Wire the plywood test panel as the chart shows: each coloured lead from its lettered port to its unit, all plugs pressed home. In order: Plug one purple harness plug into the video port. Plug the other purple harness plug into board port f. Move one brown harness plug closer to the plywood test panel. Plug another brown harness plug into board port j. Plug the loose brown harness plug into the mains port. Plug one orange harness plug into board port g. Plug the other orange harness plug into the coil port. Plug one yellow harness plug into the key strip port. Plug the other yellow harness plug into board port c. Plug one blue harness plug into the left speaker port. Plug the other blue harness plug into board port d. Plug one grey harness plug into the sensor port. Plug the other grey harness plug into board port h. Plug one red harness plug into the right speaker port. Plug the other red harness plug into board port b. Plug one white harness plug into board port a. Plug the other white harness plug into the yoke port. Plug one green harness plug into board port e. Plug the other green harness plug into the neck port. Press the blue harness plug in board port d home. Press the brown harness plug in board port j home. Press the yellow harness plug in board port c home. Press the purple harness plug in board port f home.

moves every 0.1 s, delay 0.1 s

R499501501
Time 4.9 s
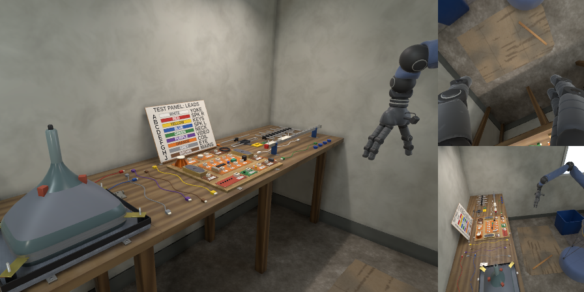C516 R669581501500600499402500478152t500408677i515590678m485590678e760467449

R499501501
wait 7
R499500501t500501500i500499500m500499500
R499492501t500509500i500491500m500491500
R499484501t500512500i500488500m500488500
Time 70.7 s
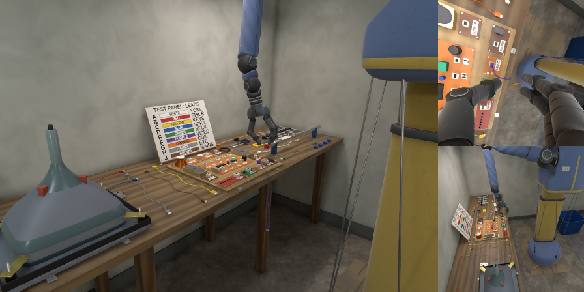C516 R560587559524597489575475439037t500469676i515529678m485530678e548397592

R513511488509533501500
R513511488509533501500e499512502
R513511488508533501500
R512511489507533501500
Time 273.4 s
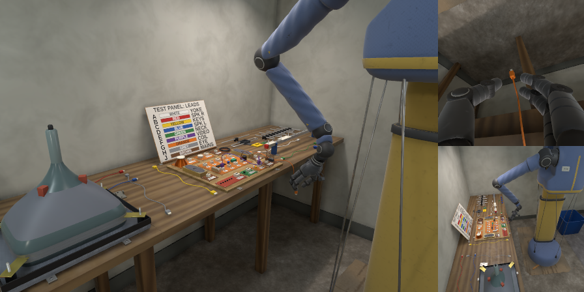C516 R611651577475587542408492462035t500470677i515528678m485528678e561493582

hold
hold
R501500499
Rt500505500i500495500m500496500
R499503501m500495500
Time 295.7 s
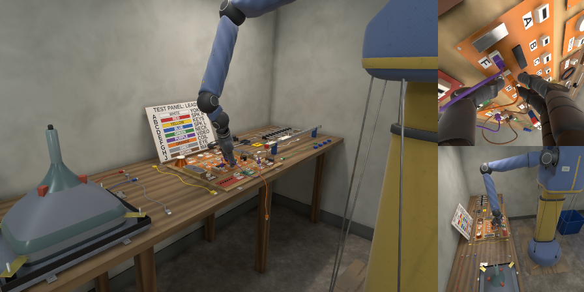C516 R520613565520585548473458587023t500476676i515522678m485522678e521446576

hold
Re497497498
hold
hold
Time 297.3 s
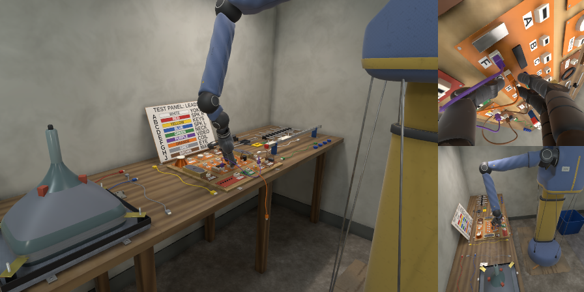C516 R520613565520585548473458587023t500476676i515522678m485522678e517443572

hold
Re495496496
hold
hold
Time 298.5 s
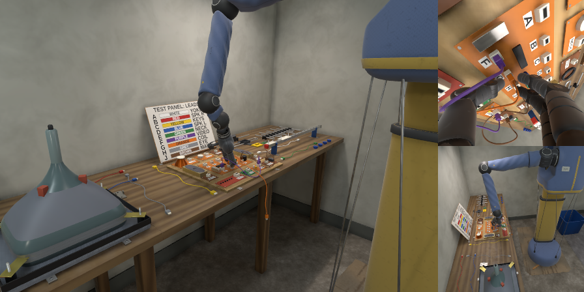C516 R520613565520585548473458587023t500476676i515522678m485522678e513441569

hold
hold
hold
R501497498
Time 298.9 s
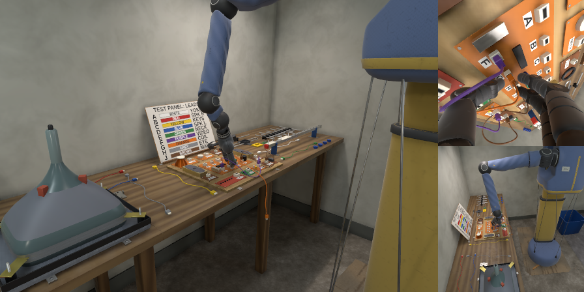C516 R520613565520585548473458587023t500476676i515522678m485522678e512440568

R500491495
R498482492
R498473491t500497500i500503500m500503500
R497462491
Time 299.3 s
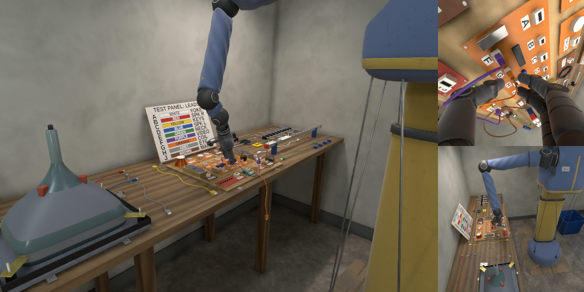C516 R519606563520586548473458587024t500476676i515522678m485522678e515437572

R498453493m500503500
R500449495500502501500
R503451497501504502500t500497500i500503500m500504500
R506461496502509505500i500503500e522484519
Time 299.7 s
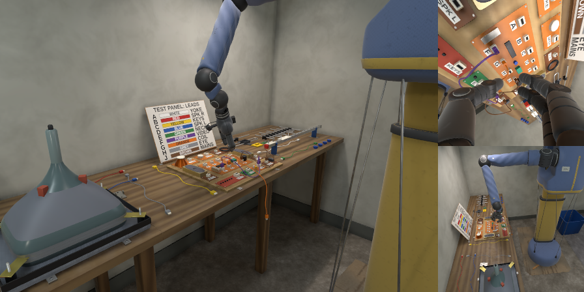C516 R518586560520586547476458588030t500473676i515525678m485526678e528429583

R509473494502515508500e516488512
R512486492503522512500
R514495490503527515500
R515500488502530516500
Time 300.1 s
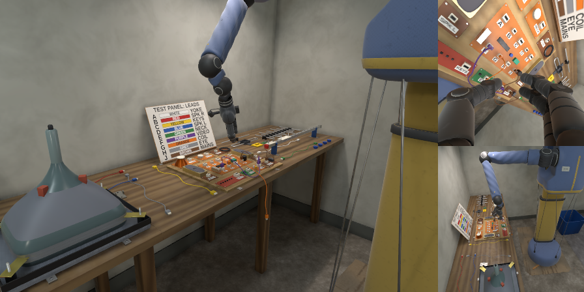C516 R522578557519588544509454588034t500471676i515528678m485528678e534425587

R516502488502531516500
R517502489502531516500
R517502489501531515500e512497509
R517502489501531515500e513498509
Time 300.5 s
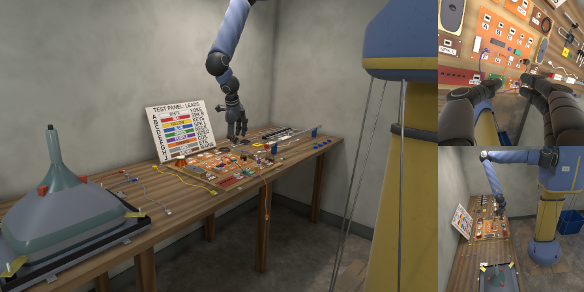C516 R529579552517591539556459572035t500471676i515528678m485528678e537423589

R517502488501531515500
R517502488501532514500
R517502489500532513500
R516502489500532513500
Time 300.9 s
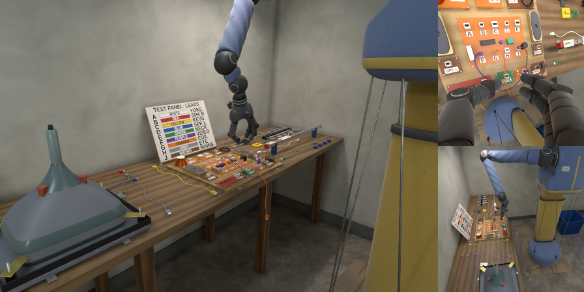C516 R535580547515593534589473537035t500471676i515528678m485528678e540422591

R516502489500532513500e514496508
R516502488500533512500e515498508
R516502488500533512500
R516503489500533511500
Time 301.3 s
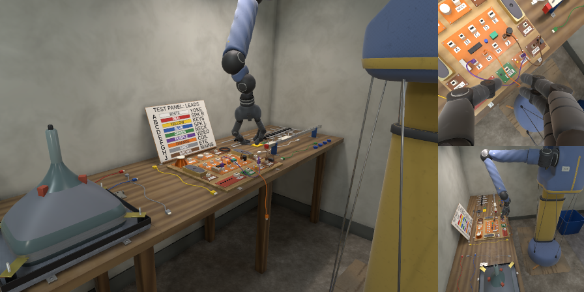C516 R541581542512595528599490491035t500471676i515528678m485528678e543422593

R515505488499533511500
R514508489499533510500e509499505
R513510489499532510500e509501504
R511511489498533509500
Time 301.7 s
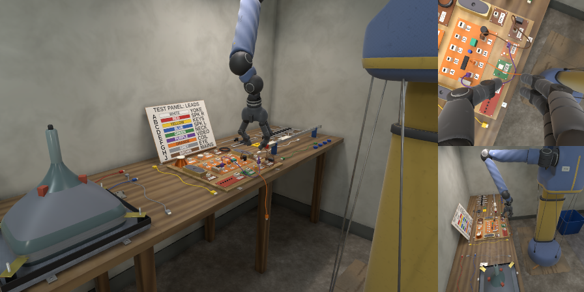C516 R546584538510597523585504447035t500471676i515528678m485528678e544422594

R511512490498533509500
R510513490498533508500
R511513490498533508500e502502503
R510513490498533508500e503503503
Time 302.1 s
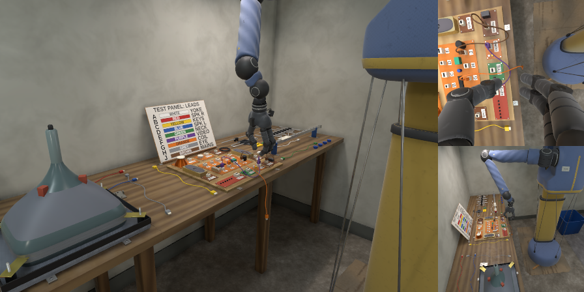C516 R550589534507598518549512414035t500471676i515528678m485528678e543423593

R510513489497534507500e504502502
R511513489497534506500e500502500
R511513490497533506500e500502500
R511513490497533506500e500503499
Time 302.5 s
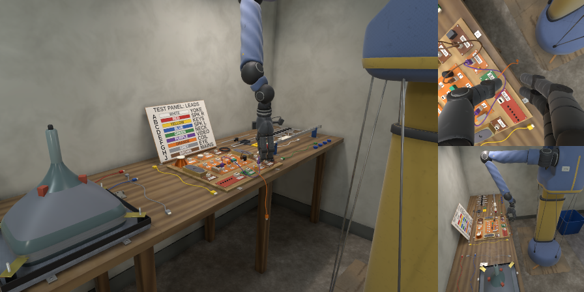C516 R554595529505599512501512401035t500471676i515528678m485528678e540426592

R510513490497534505500e499504499
R510513489496534504500
R511513490496534504500
R511514491496533504500
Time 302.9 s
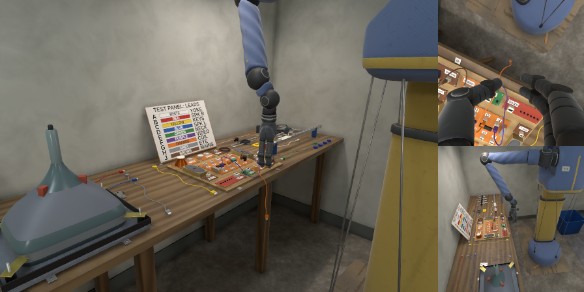C516 R558600525503600506453507412035t500471676i515528678m485528678e536428589

R511515490497532504500
R509520491498527505500
R507526493500521506500
R504532496503513507500
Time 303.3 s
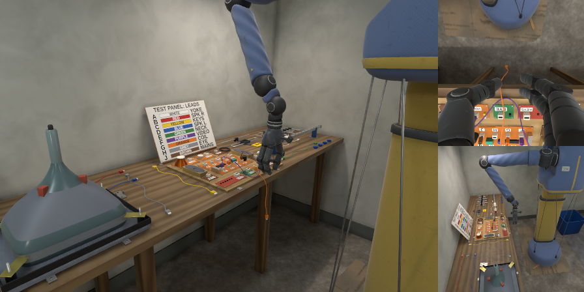C516 R561608522497600504422501437035t500471676i515528678m485528678e522435578

R503534497505507508500
R503536498507503508500
R503536499508501509500
R502537499508500509500
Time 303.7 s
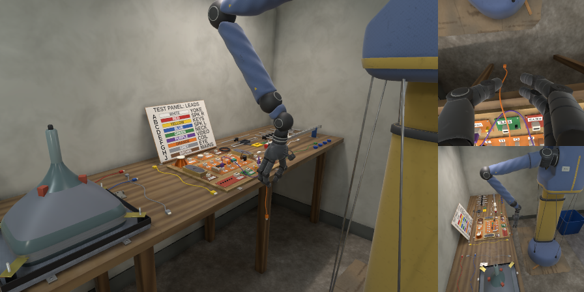C516 R562623521487598514418497442035t500471676i515528678m485528678e507456558

R501538500508500509500
R501537500508500509500
R501530499507500507500
R501521499505499505500
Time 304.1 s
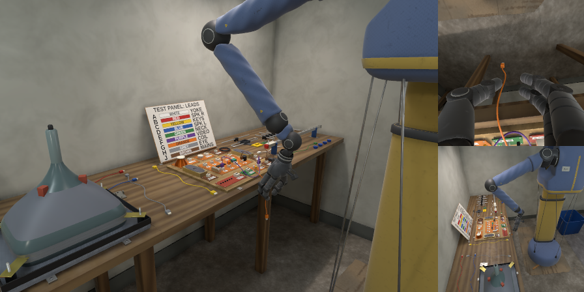C516 R562637521476594524419494442035t500471676i515528678m485528678e503477542

R500511500503499503500
R501504500
hold
hold
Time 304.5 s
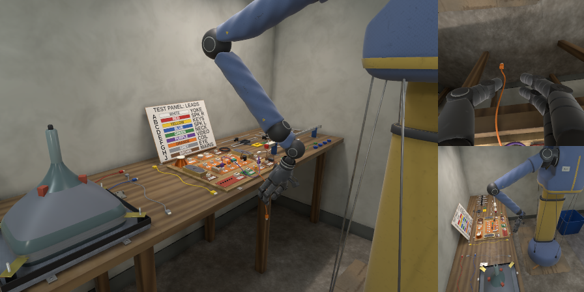C516 R561640522473593526419493441035t500471676i515528678m485528678e504481540

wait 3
R500501500
hold
hold
R502504500500504500500e506499510
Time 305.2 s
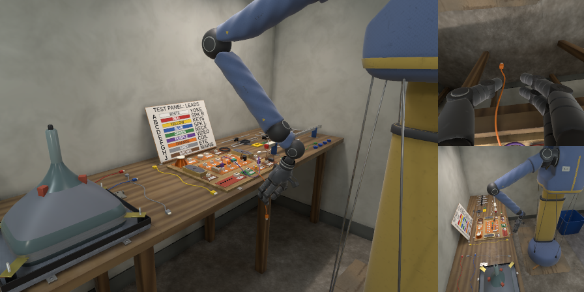C516 R561640522473593526419493441035t500471676i515528678m485528678e504480540

R504509502499508500500t500499500i500501500m500501500e511502515
R508517506498513500500
R510524507497518500500
R509529509497520499500
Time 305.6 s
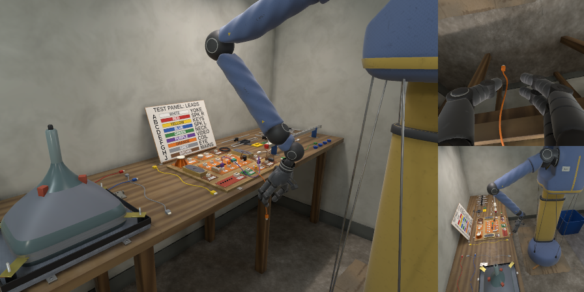C516 R563645523477593528412492453036t500470676i515528678m485529678e509484545

R506530512497519499500
R502527513498514499500
R499521511499509499500e510505509
R497514508e508501509
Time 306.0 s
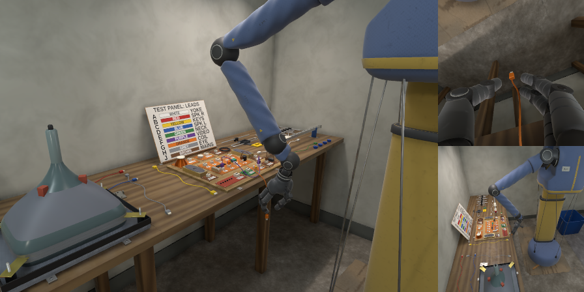C516 R565656527484594529404492474036t500470676i515529678m485529678e512488546

R498508507
R499504502
hold
hold
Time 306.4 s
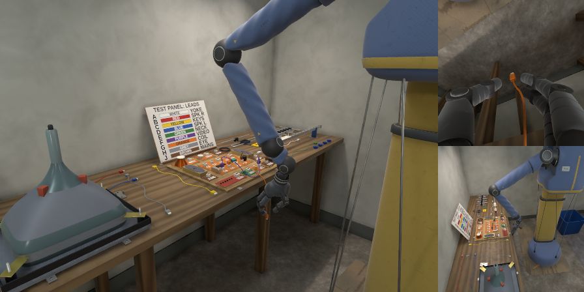C516 R564660530486594530403492478036t500470676i515529678m485529678e514490548

hold
hold
hold
R500500500
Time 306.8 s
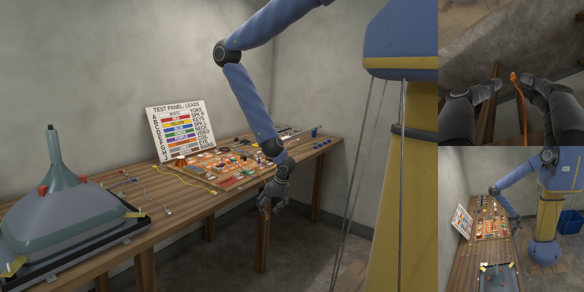C516 R564660530486594530403492478036t500470676i515529678m485529678e514490548

R500501501t500505500i500495500m500495500
R499504503
R497509505i500495500m500495500
R495513506
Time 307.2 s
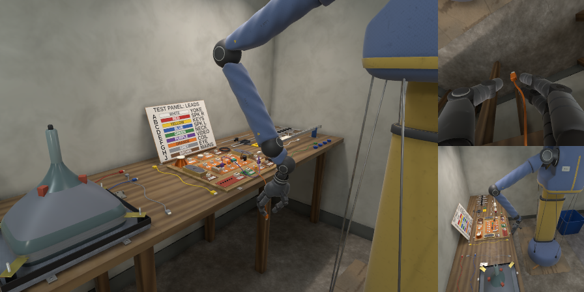C516 R563661531486594530403492478028t500474676i515525678m485525678e515490548

R495514507t500501500
R497511506t500503499i500497499m500497499
R499507504t500501500i500499500m500499500
Ri500501500
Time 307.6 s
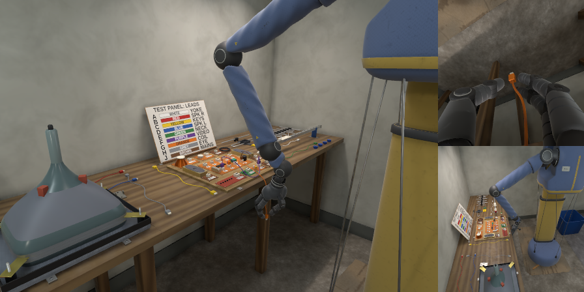C516 R561666533486594529403492478024t500476676i515522678m485523678e516492547

R500501500i500501500
Rt500501500i500498500m500498500
Rt500504500i500495500m500495500
hold
Rt500504500i500495500m500495500
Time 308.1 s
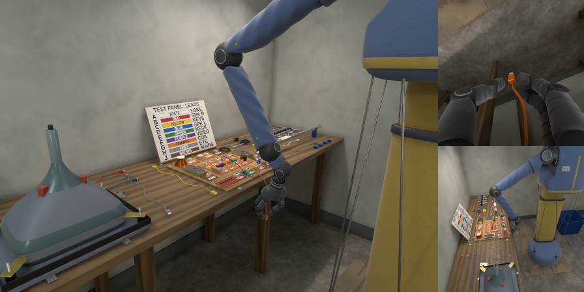C516 R561666534486594529403492478019t500478676i515520678m485520678e516492547

Rt500504500i500495500m500495500
Rt500504500i500495500m500495500
Rt500504500i500495500m500495500
Rt500504500i500495500m500495500
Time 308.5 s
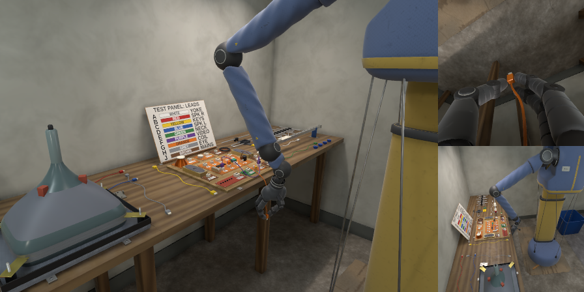C516 R561666534486594529403492478009t500483676i515514678m485514678e516492547

Rt500499500i500499500m500495500
Rm500495500
Rt500502499i500497499m500499499
Rt500508498i500494498m500497498
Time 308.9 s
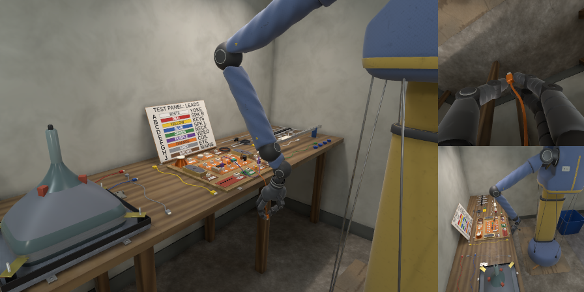C516 R561666534486594529403492478006t500482676i515513678m485509678e516492547

Rt500512496i500491497m500495497
Rt500511496i500489496m500494497
Ri500488495
Ri500487495
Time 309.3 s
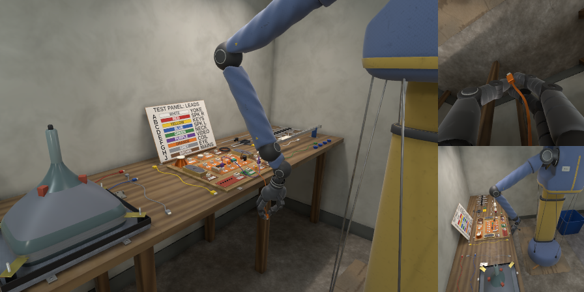C516 R561666534486594529403492478000t500487675i515514679m485504675e516492547

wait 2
R503496498t500511496i500485494m500497499
R504490497t500519491i500478490m500491496e497493503
R506481495500499500500t500522488i500475488m500488494e495486506
R507472494500497499500t500522488i500474487m500489494e494480510
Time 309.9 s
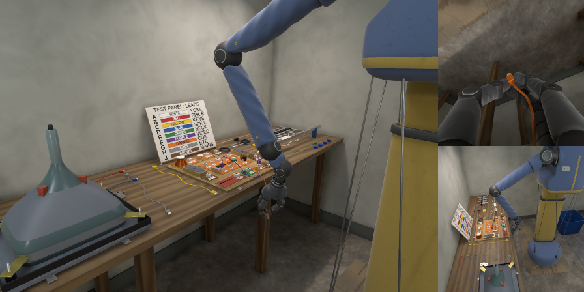C516 R562663533486594529403492478000t500489675i515514679m485500674e515490548

R509461492500495498500t500523488i500475489m500490495e494471515
R509453492500492497500t500523488
R509447494499489495500e503456532
R507445495499486494500e505451535
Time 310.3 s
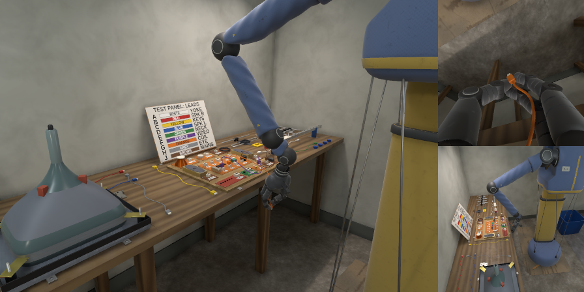C516 R565646530487595528405496469000t500490675i515514679m485499673e514476556

R505445497499484493500
R503448497499482492500
R501454500499479491500
R498459503498475490500
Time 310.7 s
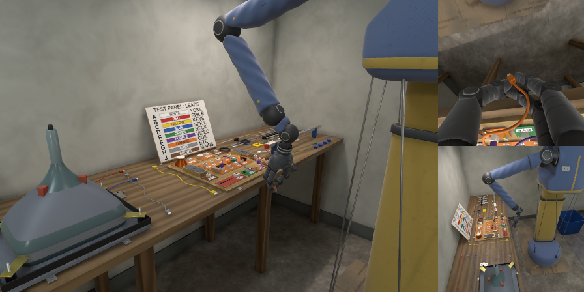C516 R567624528491597524415505447000t500490675i515514679m485500673e516456568

R496464506497472489500
R495468508496470489500
R494470509496470489500
R492471510495470490500
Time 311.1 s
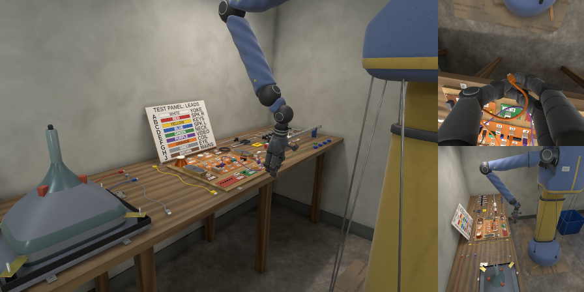C516 R565609531498599517445513418000t500490675i515514679m485500673e524436579

R490473513494469490500
R487477518494469491500
R483481523494469491500e529459519
R479483526493469492500
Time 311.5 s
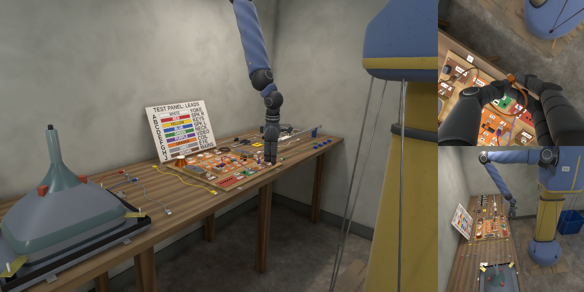C516 R561598537505599509487510401000t500490675i515514679m485500673e534418587

R477485528492470493500
R477486529492470493500
R476486528491469494500
R475486529491469494500
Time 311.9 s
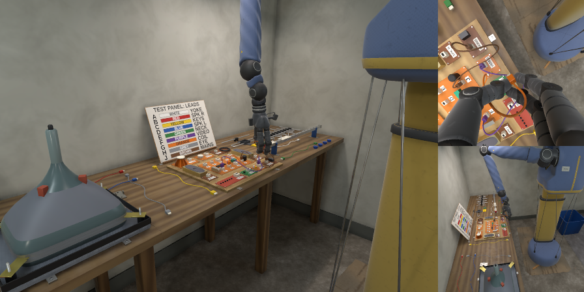C516 R551592548513599502531498405000t500490675i515515679m485500673e543405591

R476487530490470495500e513481504
R476488531490470495500e510486503
R474491535489470496500
R473495538488469497500
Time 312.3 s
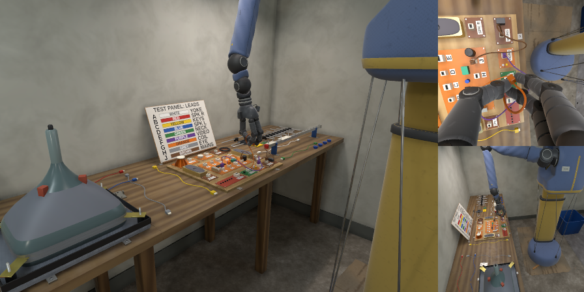C516 R541586561521598495568481429000t500490675i515515679m485500673e547398592

R471499542487469498500
R469502545487470498500
R468504548487470499500
R469505549487471500500e483521494
